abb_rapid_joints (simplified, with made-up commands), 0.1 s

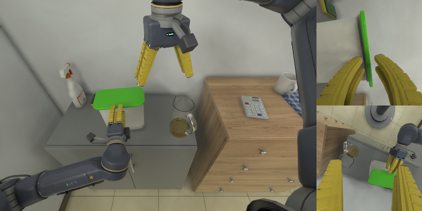R joints 113 34 -82 120 -105 121 -136, 429 -123 1250, 0 0 -100, -5 100 0, 110. L joints 42 27 -83 127 -12 -104 21, 562 39 1024, 99 -11 3, -3 1 100, 27. Camera 98 -20 1487, 68 -18 -71, -25 -97 0
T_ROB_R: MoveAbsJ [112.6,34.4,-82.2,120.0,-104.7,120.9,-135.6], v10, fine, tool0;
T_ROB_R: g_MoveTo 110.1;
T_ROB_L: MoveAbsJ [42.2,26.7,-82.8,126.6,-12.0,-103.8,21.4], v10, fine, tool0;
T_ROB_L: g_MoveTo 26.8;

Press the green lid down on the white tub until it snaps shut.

T_ROB_L: MoveAbsJ [42.1,26.4,-81.9,127.6,-9.6,-104.7,20.1], v40, fine, tool0;
T_ROB_L: g_MoveTo 0.3;
